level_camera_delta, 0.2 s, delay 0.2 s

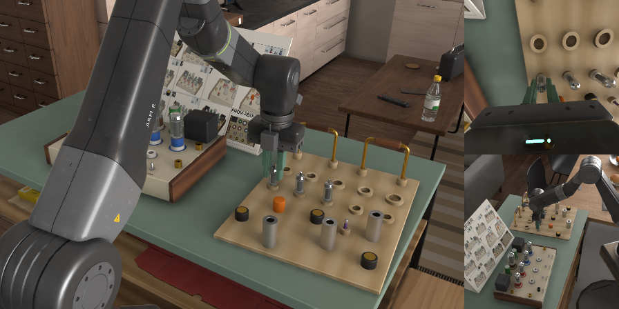R 94 562 910, 0 100 0, 89 0 -45, 18. Base. Camera 610, 0 49 87, 100 -1 0

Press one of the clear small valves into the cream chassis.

R492467500500500500483 B500500500
